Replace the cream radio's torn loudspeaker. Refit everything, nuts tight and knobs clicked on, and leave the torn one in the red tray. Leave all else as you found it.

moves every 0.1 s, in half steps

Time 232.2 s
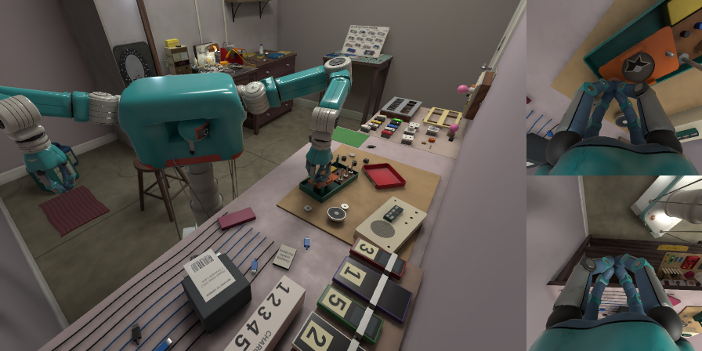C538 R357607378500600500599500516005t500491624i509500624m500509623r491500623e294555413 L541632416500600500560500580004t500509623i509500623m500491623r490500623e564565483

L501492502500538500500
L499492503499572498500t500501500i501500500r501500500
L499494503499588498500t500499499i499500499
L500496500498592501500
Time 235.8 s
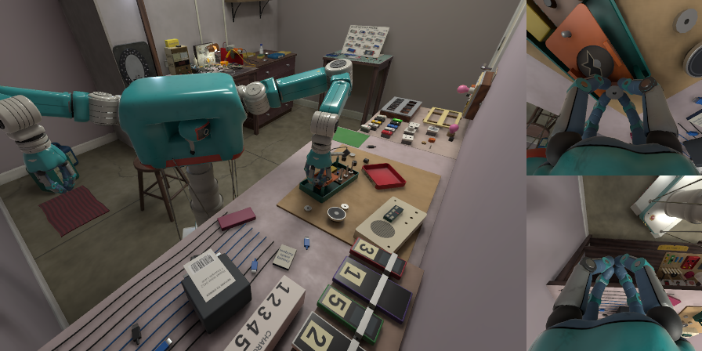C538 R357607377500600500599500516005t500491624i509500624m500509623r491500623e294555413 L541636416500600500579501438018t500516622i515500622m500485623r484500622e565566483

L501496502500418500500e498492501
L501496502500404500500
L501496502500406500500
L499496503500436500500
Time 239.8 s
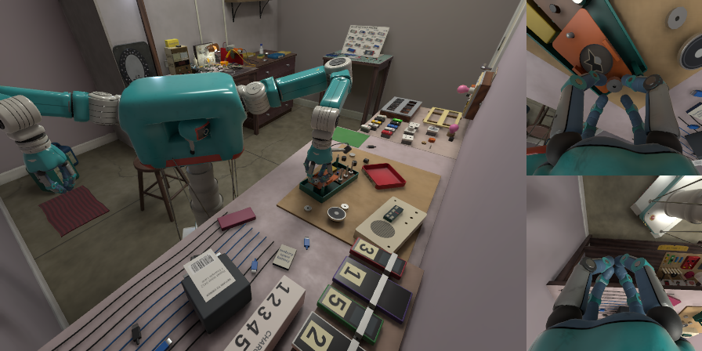C538 R357607377500600500599500516005t500491624i509500624m500509623r491500623e294555413 L541632416500600500573500432030t500522623i523500623m500478623r478500623e565565484

L500498500499588498500i489500500m500512500r512500500
L498498501499608498500t500494500i489500500m500506500r510500500
L498498501499612498500t500496500i495500500m500506499
L499498503500612500500t500497499i496500498m500506498r505500498
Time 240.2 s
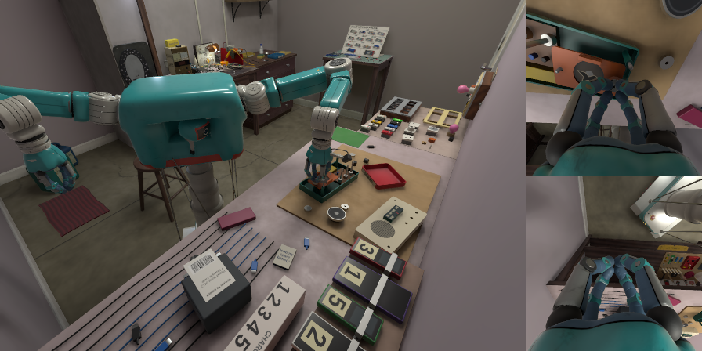C538 R357607377500600500599500516005t500491624i509500624m500509623r491500623e294555413 L541632416500600500509500400010t500512623i511500623m500488624r489500623e565565483

L501496502500612500500t500488493i484500490m500519489r516500490e498492501
L500496500498614501500t500496498i494500497m500506497r506500497
L500496500497614499500t500491495i486500493m500513492r514500492
L501500502499612498500t500498499i495500498m500505498r506500498
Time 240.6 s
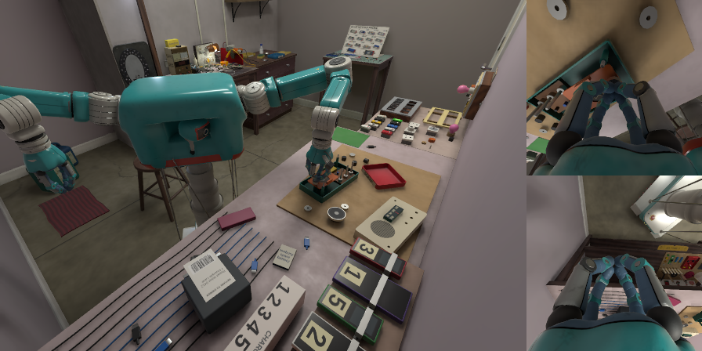C538 R357607377500600500599500516005t500491624i509500624m500509623r491500623e294555413 L541632416500600500432500427001t500507621i507500621m500493621r493500621e564564483

L501498502500612500500t500499500i498500499m500501499r502500499
L498498501500614500500t500503502i503500502m500497502r497500502
L498498501497614499500t500499500i498500499m500503499r503500499
L499498503497612499500t500501501i501500501m500499501r499500501
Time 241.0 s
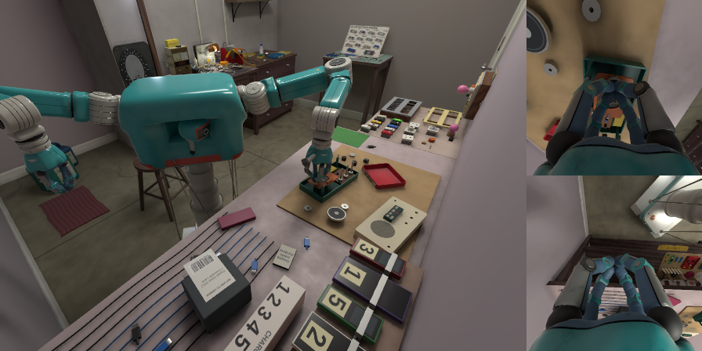C538 R357607377500600500599500516005t500491624i509500624m500509623r491500623e294555413 L541632416500600500400500502004t500509623i509500622m500491623r492500623e565565483

L501496502500612500500
L500498500500614500500
L500498500499614498500
L501498502499612498500
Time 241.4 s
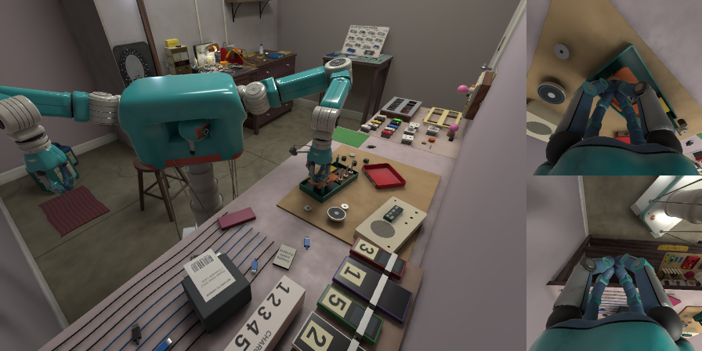C538 R357607377500600500599500516005t500491624i509500624m500509623r491500623e294555413 L541632416500600500434500575005t500510624i509500623m500491623r491500623e565565484

L499498503500612500500
L498498501500614500500
L500500500497606499500
L500512500498566501500
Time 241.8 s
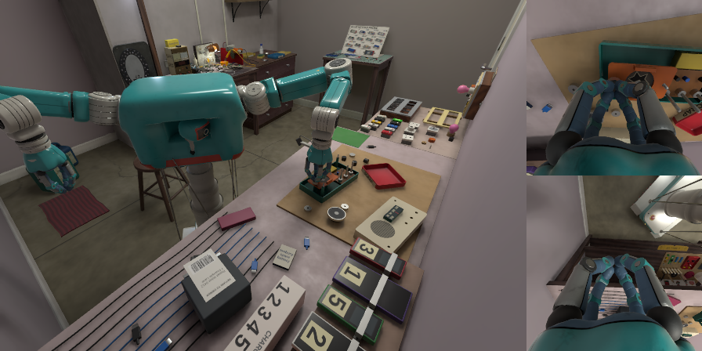C538 R357607377500600500599500516005t500491624i509500624m500509623r491500623e294555413 L541632416500600500510500599005t500510624i509500623m500491623r491500623e565566484

L499522503500516500500e500498496
L498522501502454499500
L498522501503406501500
L500522500502382504500
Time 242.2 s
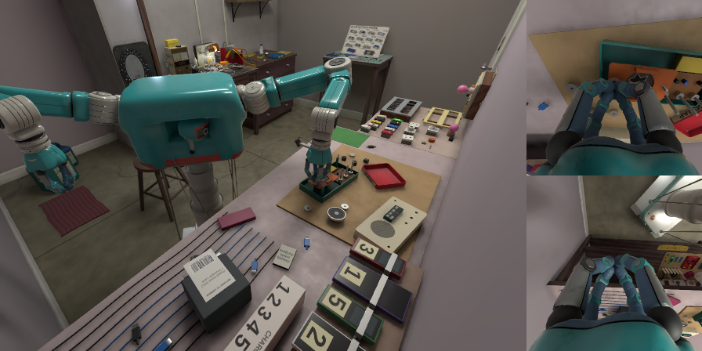C538 R356607378500600500599500516005t500491624i509500624m500509623r491500623e294555413 L541632416501600499486501599005t500509623i509500623m500491623r491500623e565565483

L501522502502376504500r499500500
L501520502502376504500
L499520503501376502500
L499520503501376502500t500500501i500500501r499500501
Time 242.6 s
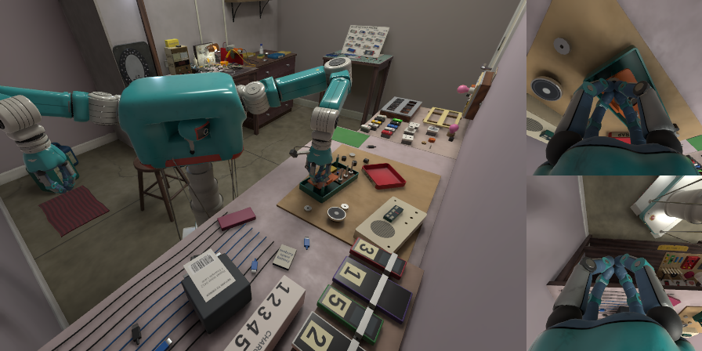C538 R356607378500600500599500516005t500491624i509500624m500509623r491500623e294555413 L541632416500600499414501551005t500509623i509500623m500491623r491500623e565565483

L501520502502376504500
L501520502504376503500
L501520502503374501500
L502520504503374501500i501500501
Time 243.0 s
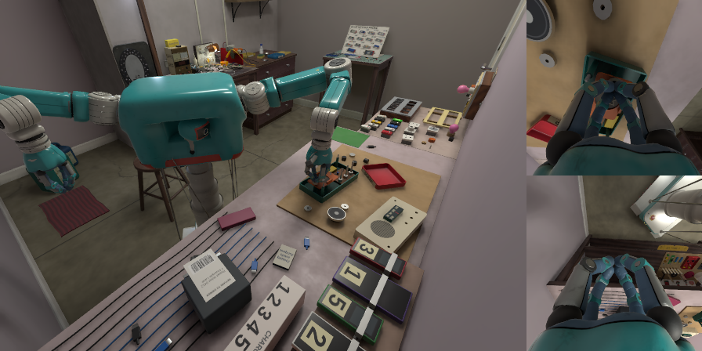C538 R356607378500600500599500516005t500491624i509500624m500509623r491500623e294555413 L541632416500600499406500465004t500508623i508500623m500491623r491500623e565566483

L502520504504376503500
L502520504504376503500r499500501
L502520504503376501500i502500501m500500501e500498496
L500520504503376501500
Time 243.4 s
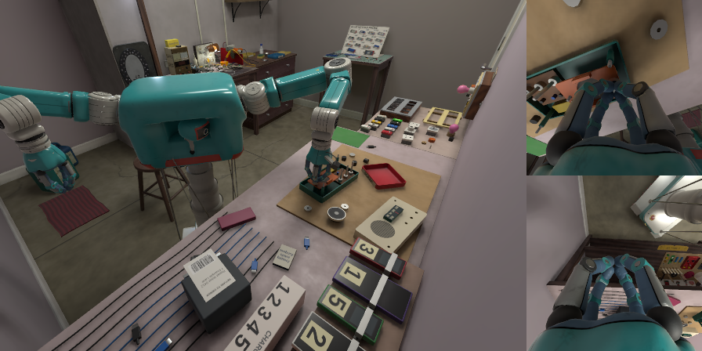C538 R356607378500600500599500516005t500491624i509500624m500509623r491500623e294555413 L541632416500600499469499405004t500508623i508500623m500491623r491500623e565565483

L500520504504376503500
L499520503504376503500t500502500
L499520503504376503500
L499520503504376503500m500500501
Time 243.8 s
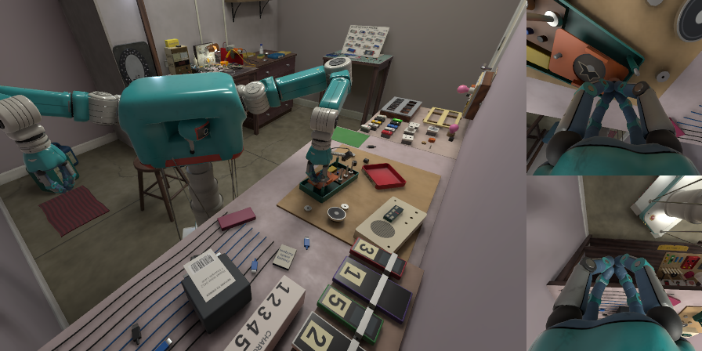C538 R357607378500600500599500516005t500491624i509500624m500509623r491500623e294555413 L541632416500600499555499417004t500509623i509500623m500491623r491500623e565565483

L499520503501374502500t500501501i503500501
L501520502503374501500
L501520502504376503500i503500502r498500502
L501520502502376504500
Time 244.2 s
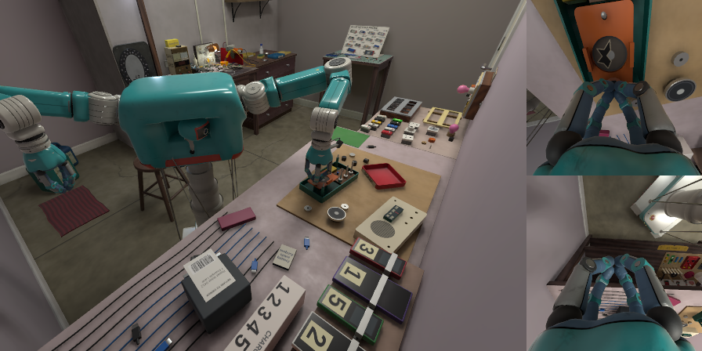C538 R356607378500600500599500516005t500491624i509500624m500509623r491500623e294555413 L541632416500600499600500492004t500509623i509500623m500492623r492500623e565565483

L500520504502376504500r498500501
L499520503504376503500
L499518503504384503500m500498501r497500501
L499506503503426501500
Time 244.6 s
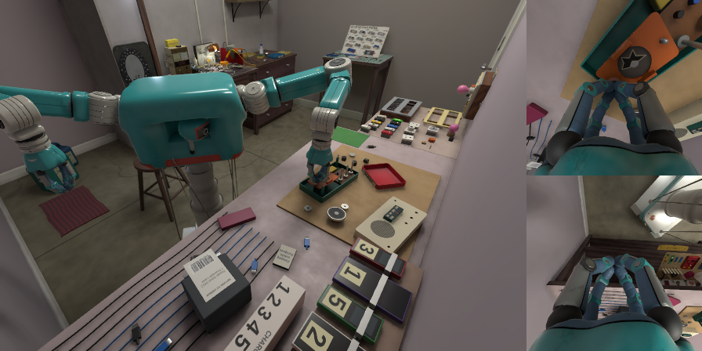C538 R357607378500600500599500516005t500491624i509500624m500509623r491500623e294555413 L541632416500600499570500571003t500509623i509500623m500492623r492500623e565565483

L499494503501478502500m500498502r498500501
L499490503501542502500m500499501r498500501
L499492503500592500500r499500500e498492501
L501496502499616498500i499500500m500501499r501500500
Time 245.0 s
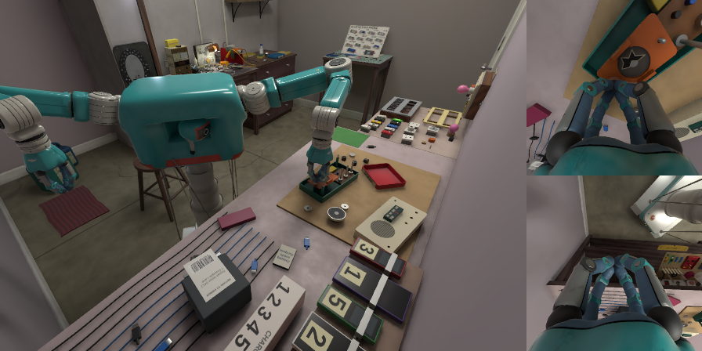C538 R357607377500600500599500516005t500491624i509500624m500509623r491500623e294555413 L541631416500600500584500554006t500510624i511500624m500490624r490500624e565565483

L500498500497622499500t500499500i498500499
L501500502500622500500m500500499
L501498502500620500500
L498498501497620499500r500500499
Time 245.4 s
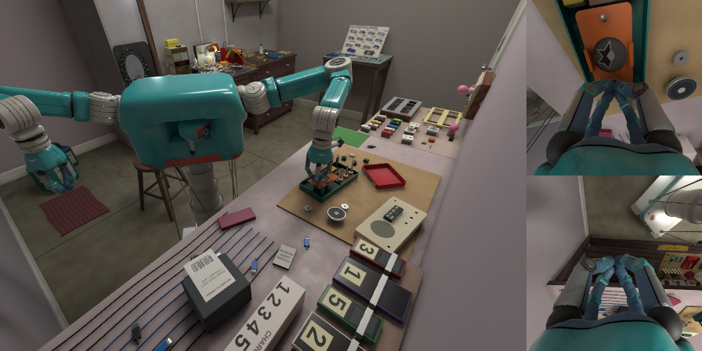C538 R357607377500600500599500516005t500491624i509500624m500509623r491500623e294555413 L542631416500600500595500468004t500509624i510500624m500491623r491500624e565565483

L498498501497622499500
L501498502499622498500
L501498502499622498500
L500498500500622500500
